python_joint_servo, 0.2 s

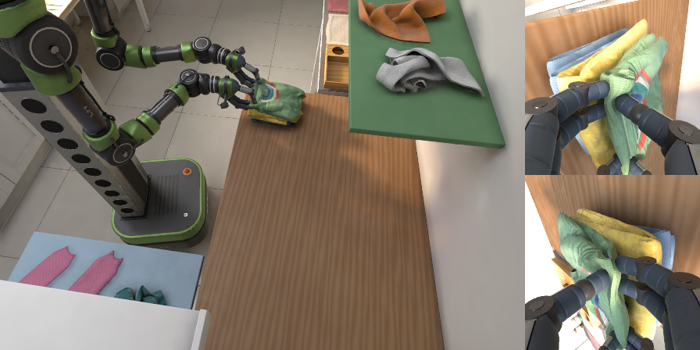R joints -47 -5 101 -86 -57 -92, 532 11 898, 76 -6 -64, -63 17 -76, 3, tips 0 -10 142, 12 10 145, -12 10 145. L joints -2 -15 110 80 -28 94, 559 119 897, 71 -30 -64, 52 -39 76, 4, tips 0 10 143, 12 -10 145, -12 -11 145. Torso joints 626. Base. Camera 488 -829 1766, 5 51 -86, 100 -10 0
right.servo_j([-0.828, -0.087, 1.759, -1.498, -0.991, -1.601])
right.gripper.move(0.003)
right.move_thumb(0.000, -0.010, 0.142)
right.move_index(0.012, 0.010, 0.145)
right.move_middle(-0.012, 0.010, 0.145)
left.servo_j([-0.028, -0.263, 1.919, 1.396, -0.483, 1.643])
left.gripper.move(0.004)
left.move_thumb(0.000, 0.010, 0.143)
left.move_index(0.012, -0.010, 0.145)
left.move_middle(-0.012, -0.011, 0.145)
torso.move(0.626)
base.move(0.000, 0.000, 0.000)

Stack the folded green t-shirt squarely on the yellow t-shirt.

right.servo_j([-0.851, -0.100, 1.729, -1.568, -1.010, -1.526])
right.gripper.move(0.000)
right.move_thumb(0.000, 0.006, 0.134)
right.move_index(0.012, -0.004, 0.138)
right.move_middle(-0.012, -0.004, 0.138)
left.servo_j([-0.020, -0.287, 1.896, 1.554, -0.482, 1.469])
left.gripper.move(0.000)
left.move_thumb(0.000, 0.003, 0.141)
left.move_index(0.012, -0.006, 0.143)
left.move_middle(-0.012, -0.005, 0.143)
